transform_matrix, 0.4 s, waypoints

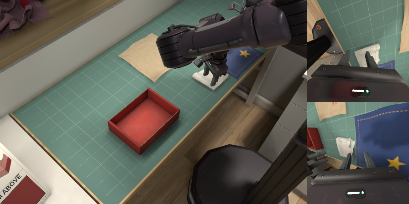R 379 -224 92, 6 53 -85, 4 -85 -53, 40. L 328 6 92, 6 -6 -100, 92 -39 8, 47. Base. Camera -25 783 979, 39 -47 -79, -74 -67 3
right matrix: 0.998 0.035 0.056 0.379 0.000 -0.849 0.528 -0.224 0.066 -0.527 -0.847 0.092; gripper: 0.040
left matrix: 0.394 0.917 0.063 0.328 0.919 -0.390 -0.060 0.006 -0.031 0.082 -0.996 0.092; gripper: 0.047
base: 0.000 0.000 0.000

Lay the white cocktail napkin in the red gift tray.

right matrix: 0.998 0.035 0.056 0.379 0.000 -0.850 0.528 -0.224 0.066 -0.526 -0.848 0.092
left matrix: 0.011 0.999 0.038 0.320 1.000 -0.011 -0.005 -0.073 -0.004 0.038 -0.999 0.046
